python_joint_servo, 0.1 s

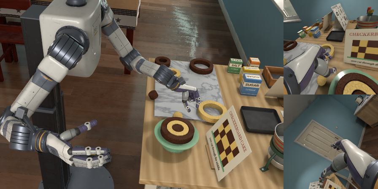R joints -36 13 83 125 -69 44 -134, 255 -559 1276, 89 42 17, 43 -90 2, 96, tips 15 -12 123, 21 106 124, 4 106 125, -13 107 122, -28 104 102. L joints 31 9 -53 100 -14 -88 99, 580 6 977, 36 -30 -88, -76 -64 -9, 20, tips 15 -22 124, 15 -71 125, 6 -43 74, -10 -40 66, -21 -39 60. Torso joints 824. Base. Camera 383 -1148 1874, -3 80 -60, 99 10 8
right.servo_j([-0.623, 0.236, 1.456, 2.189, -1.203, 0.775, -2.342])
right.gripper.move(0.096)
right.move_thumb(0.015, -0.012, 0.123)
right.move_index(0.021, 0.106, 0.124)
right.move_middle(0.004, 0.106, 0.125)
right.move_ring(-0.013, 0.107, 0.122)
right.move_little(-0.028, 0.104, 0.102)
left.servo_j([0.536, 0.162, -0.922, 1.741, -0.244, -1.538, 1.728])
left.gripper.move(0.020)
left.move_thumb(0.015, -0.022, 0.124)
left.move_index(0.015, -0.071, 0.125)
left.move_middle(0.006, -0.043, 0.074)
left.move_ring(-0.010, -0.040, 0.066)
left.move_little(-0.021, -0.039, 0.060)
torso.move(0.824)
base.move(0.000, 0.000, 0.000)

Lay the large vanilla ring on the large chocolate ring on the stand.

right.servo_j([-0.623, 0.235, 1.456, 2.191, -1.204, 0.774, -2.341])
left.servo_j([0.507, 0.217, -0.880, 1.673, -0.294, -1.435, 1.796])
left.move_thumb(0.015, -0.022, 0.125)
left.move_index(0.015, -0.072, 0.125)
left.move_ring(-0.010, -0.040, 0.067)
